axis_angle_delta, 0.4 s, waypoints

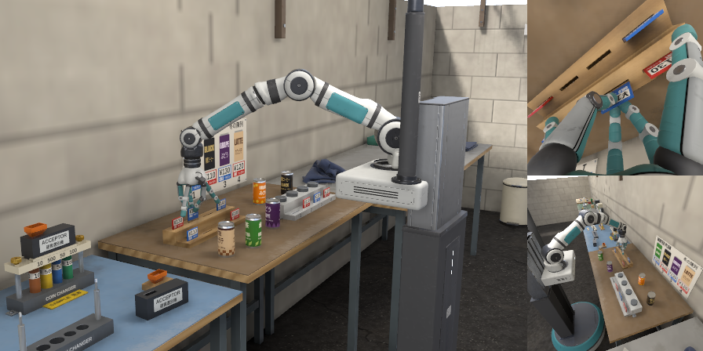R 654 335 91, 0 0 -100, 100 9 0, 2, tips 0 -7 147, 105 -34 136, 6 8 147, -6 8 148, -103 -34 137. Base. Camera -679 1888 656, 54 -81 -21, -83 -56 0

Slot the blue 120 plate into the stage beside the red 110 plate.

position: -1.5 -2.9 5.2; rotation: -0.48 -0.88 -0.01 1.2; gripper: 0.0; thumb: 0.0 1.3 -0.8; index: -1.1 0.3 0.7; middle: -0.8 -1.0 -0.8; ring: 0.9 -1.2 -0.9; little: 0.3 0.1 0.2
base: 0.0 0.0 0.0
